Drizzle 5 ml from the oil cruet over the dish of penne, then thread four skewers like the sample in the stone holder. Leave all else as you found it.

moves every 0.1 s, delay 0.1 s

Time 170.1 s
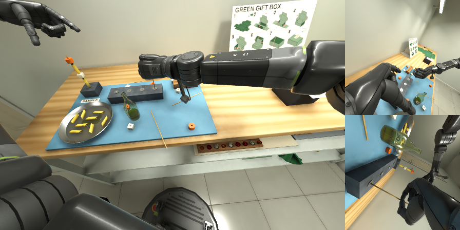C552 R476559361475526593404503473000t517538606i519552608m506543568r490541560l479540555e577526284 L413526353567557453443500418071t515512623i515395624m506457575r490460566l479461560e384535290 E520543

hold
hold
hold
R501498498t500502499i500498499 L499505494501501501500t500495502i500506502
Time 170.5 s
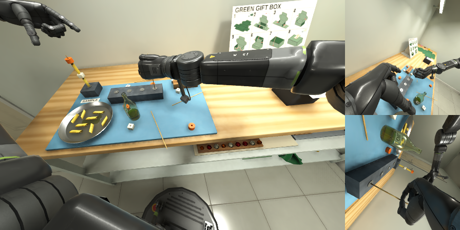C552 R476559361475526593404503473000t517538606i519552608m506543568r490541560l479540555e577526284 L413526353567557453443500418071t515512623i515395624m506457575r490460566l479461560e384535290 E520543

R501498497t500501500i500499500 L496512490503501501500t500489502i500513502
R501498496t500499500i500501500 L493519487504501502500t500486501i499517501
R501498495 L492523484505502503500t500489500
R503497492t500498500i500503500 L491528481506503503500i500510500
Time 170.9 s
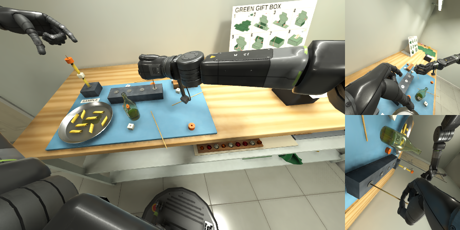C552 R476559360475526593404503473000t517538606i519552608m506543568r490541560l479540555e577526284 L411533349565560454441502419053t515501625i515410626m506457575r490460566l479461560e381539287 E520543

R505495488t500492502i499509500m500500502r500500502l500500502 L490531480507503504500i500511500
R509492479500502502500t500495500r500499504l500499503 L490533479507504504500t500498498i500512500
R515490473498504503500i499506500m500500502r500499504 L490533480508505505500t500493500i500512500
R523490476496507507500m500500504r500500502l500499503 L490533481509506505500t500488500i500512500
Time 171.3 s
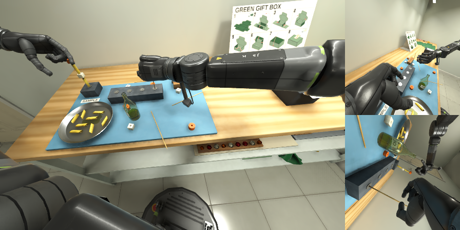C552 R479557354476526593403502475005t517532607i519560608m506543570r490540563l479540557e581525282 L407547342559568457437506423040t515495624i515423625m506457575r490460566l479461560e375547277 E520543

R528489483494511510500m500500504r500500502e526504490 L491531482509507505500t500489500i500512500
R531491487493513512500m500500502 L493529485509508506500t500490500i500506500
R530490488493513512500m500500502 L494525488509509506500t500490500i500506500
R529490488493513512500 L496520491509510506500t500489500
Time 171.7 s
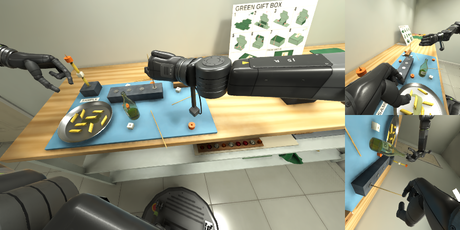C552 R491553347486532594401486490005t517532606i518562608m506543573r490540566l478539559e593526278 L402560335549578461429510431021t515482625i515435626m506457575r490460566l479461560e372553269 E520543

R529491488492514511500 L497517493508511506500t500488500
R528491488492514511500 L499513495508511506500t500495499i501506498m500500499r500500499
R527491489493513512500 L500511497508510506500t501485495i503517494m500500497r500500497l500499498
R527491489493513512500 L501510498508510506500t500498500i500499500m500499500r500501500l500499500
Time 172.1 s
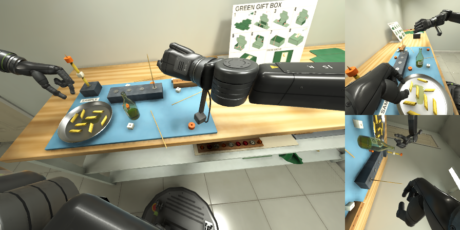C552 R503550342498541591405470512005t517532606i518562608m506543574r490540566l478539559e601529273 L401567333536586464418511444006t515470624i516441625m506457574r490460566l479461560e372554267 E520543

R527491490493514512500e511500491 L501509498508511506500t501492498i501504499m500500499r500500499l500500499
R527491490493514512500 L501509498507511506500t502486496i502510496m500500497r500499498l500500498
R526491490493513511500 L501509498507511506500t500502501i499497501m500500501r500500501l500501501
R526491490493513511500 L501510498507510506500t499508503i498490503
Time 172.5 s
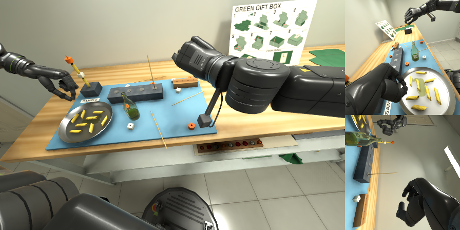C552 R514547339508551586416457533005t517532606i518562608m506543574r490540566l478539559e608531269 L400573333523592469409509458000t516460622i518449622m506456571r490459564l479461558e372554268 E520543

R527490490493514512500 L500510498508511506500m500500502l500500502
R527491490492514512500e509496490 L500510498508511505500m500500501
R527491489492513512500e509493488 L500509497508510505500t500501500e501502500
R528491490493513511500 L501508497507509505500e500504499
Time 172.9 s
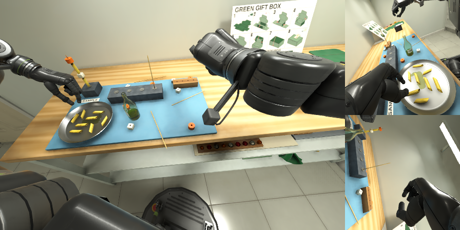C552 R526544335514562577433449553005t517532606i518562608m506543574r490540566l478539559e612532265 L400578333511597477404505474005t515468625i516439625m506456574r490460566l478461560e372554268 E520543

R528491490493514511500 L501507498506508505500
R528491490493514512500 L501506499504506504500
R528491490493514512500 L500503499503504502500
R529491490492513511500 L500501498502503501500
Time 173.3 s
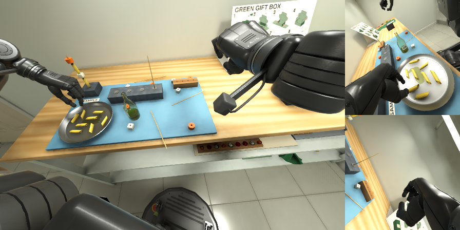C552 R537541331516572567454445570005t517532606i518562608m506543574r490540566l478539559e616530260 L399581333503599483401501484005t515468624i516439625m506456575r490460566l478461560e372555268 E520543

R530490489492513511500
R530490489493513512500e510495484
R531490489493514512500e509494484
R531490490493513511500e508495485
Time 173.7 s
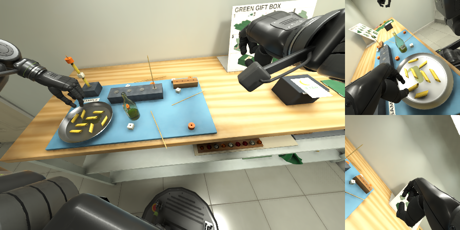C552 R550538326515582556478448582005t517532606i518562608m506543574r490540566l478539559e621529253 L399581333502599485401500487005t515468624i516439625m506456575r490460566l478461560e371555268 E520543

R529491490493512510500e508497485 Le499498500
R524493491494510508500e506499489
R517495494496507506500e504500493
R510497497e502497494
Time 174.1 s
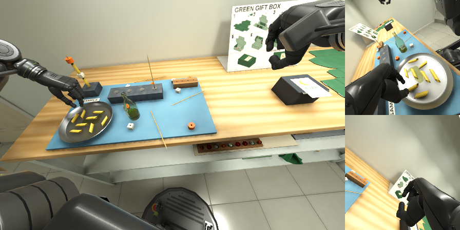C552 R560535322512588546498454589005t517532606i518562608m506543574r490540566l478539559e624527247 L399581333502599484401500486005t515468624i516439625m506456575r490460566l478461560e371554268 E520543

Re501498497
L501499499
hold
hold
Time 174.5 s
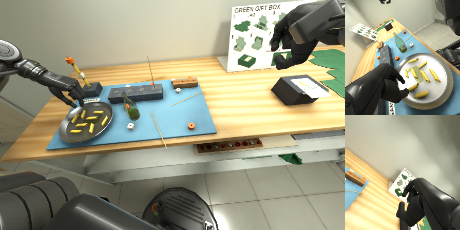C552 R562535322511589544501455589005t517532606i518562608m506543574r490540566l478539559e625528246 L399582333503599485401500486005t515468624i516439625m506456575r490460566l478461560e371555268 E520543

hold
L501507498
L501515497500499501500
L501519496e500508495
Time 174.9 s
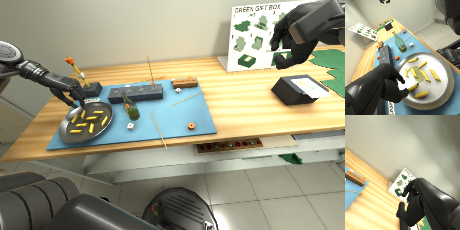C552 R562535322511589545501455589005t517532606i518562608m506543574r490540566l478539559e625528246 L399584333502599485401500486005t515468624i516439625m506456575r490460566l478461560e371555268 E520543

L501517497e499507494
L501513497
L501510497
hold
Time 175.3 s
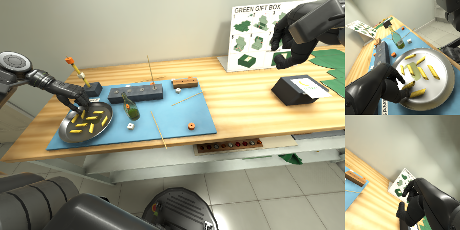C552 R562535322511589545500455589005t517532606i518562608m506543574r490540566l478539559e625528246 L400591332502599484401500486005t515468624i516439625m506456575r490460566l478461560e371557265 E520543

L501501499
hold
hold
Lt500495500i500505500
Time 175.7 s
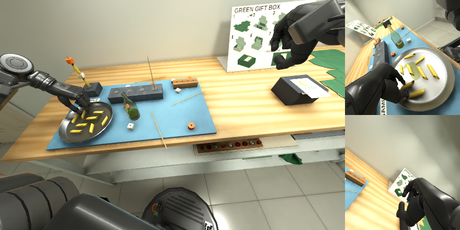C552 R562535322511589545500455589005t517532606i518562608m506543574r490540566l478539559e625528246 L400591332502599485401499486006t515468624i516439625m506456575r490460566l478461560e371557265 E520543

hold
Lt500494500i501505500
Lt500494500i501506500
Lt500497499i500502499m500500499r500500499
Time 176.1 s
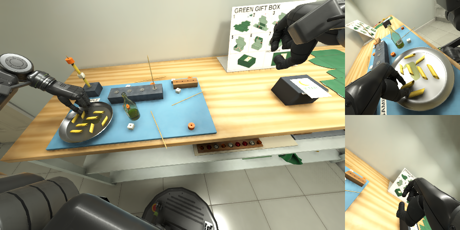C552 R562535322511589545500455589005t517532606i518562608m506543574r490540566l478539559e625528246 L400591332502599485401499486002t515466625i516443626m506456574r490460566l478461560e371557265 E520543

Ll500500499
Lm500500498
L500501499r500499499
L500497499l501500499
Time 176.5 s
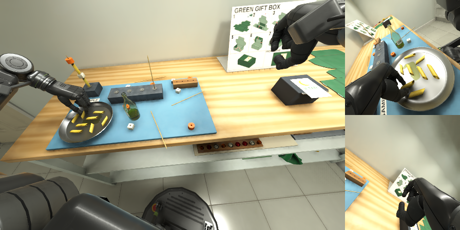C552 R562535322511589545500455589005t517532606i518562608m506543574r490540566l478539559e625528246 L400591332502599485401499486002t515466625i516443625m506456573r490460565l478461559e371557265 E520543

L501489499
L501481499
L501476499
L501481499
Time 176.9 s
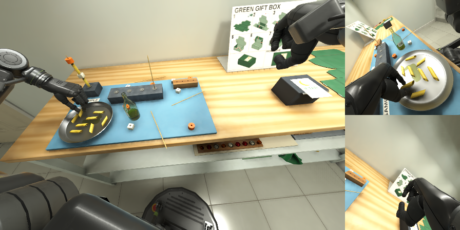C552 R562535322511589545500455589005t517532606i518562608m506543574r490540566l478539559e625528246 L400587332502599485401500486001t515466625i516443625m506456573r491459564l479461558e371557265 E520543

L501490499
hold
hold
L508489502503502498500
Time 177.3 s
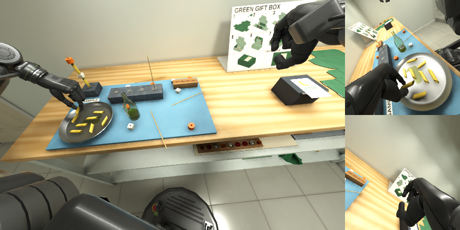C552 R562535322511589545500455589005t517532606i518562608m506543574r490540566l478539559e625528246 L400583332502599484401500486001t515466625i516443625m506456573r491459564l479461558e371556266 E520543

L516477504508504497500
L525466505512506496500
L531460506515507495500
L534456507516508494500
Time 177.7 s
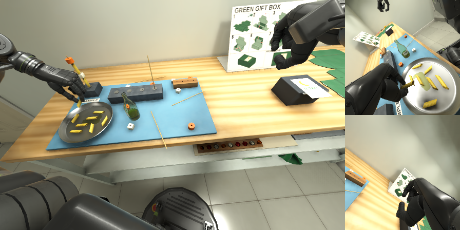C552 R562535322511589545500455589005t517532606i518562608m506543574r490540566l478539559e625528246 L407573334506600497400505492001t515466625i516443625m506456573r491459564l479461558e371555267 E520543

L534455508517508494500
L534454508517508493500
L533455508517509493500
L533456507517509494500
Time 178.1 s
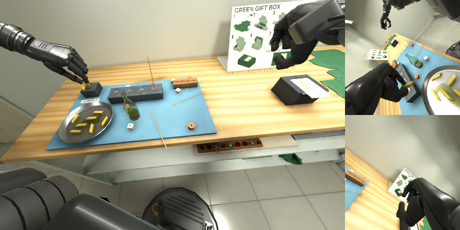C552 R562535322511589545500455589005t517532606i518562608m506543574r490540566l478539559e625528246 L421555339515597520401514506001t515466625i516443625m506456573r491459564l479461558e373552272 E520543

L534458507517508494500
L534463508517508493500
L533468508518508493500
L532475508519507494500
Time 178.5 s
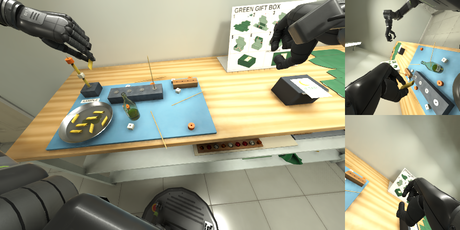C552 R562535322511589545500455589005t517532606i518562608m506543574r490540566l478539559e625528246 L435538344527588540405519523001t515466625i516443625m506456573r491459564l479461558e375546278 E520543

L531481507518506494500
L530488507518505494500
L528493507519505494500
L528498506519505494500
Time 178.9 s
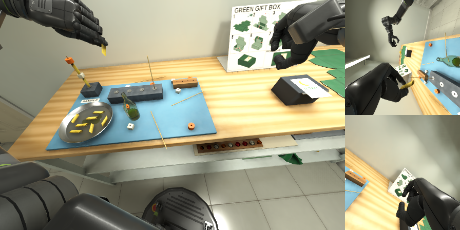C552 R562535322511589544500455589005t517532606i518562608m506543574r490540566l478539559e625528246 L449531348538572559409519536001t515466625i516443625m506456573r491459564l479461558e376544280 E520543

L527501506519504494500
L527503506519504494500
L527503507519504494500
L527503507519504494500
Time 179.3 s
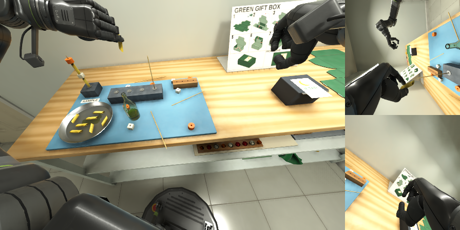C552 R562535322511589544500455589005t517532606i518562608m506543574r490540566l478539559e625528246 L460531352547550573413515546001t515466625i516443625m506456573r491459564l479461558e376546279 E520543

L527503507519504494500
L527503507519504495500
L525504507517504495500
L518510505512503496500
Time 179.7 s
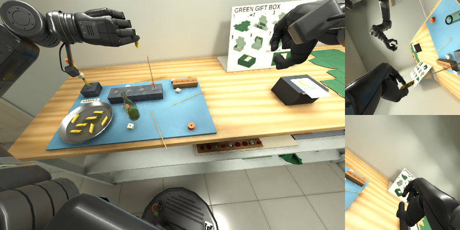C552 R562535322511589545500455589005t517532606i518562608m506543574r490540566l478539559e625528246 L471532356554525580416508554001t515466625i516443625m506456573r491459564l479461558e376547280 E520543

L511514502507502498500
L505510500504501499500
hold
hold
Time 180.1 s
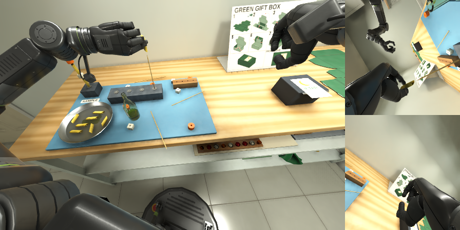C552 R562535322511589544500455589005t517532606i518562608m506543574r490540566l478539559e625528246 L475536358557516581418505557001t515466625i516443625m506456573r491459564l479461558e376547281 E520543

L500499498
hold
hold
L501504498501500500500
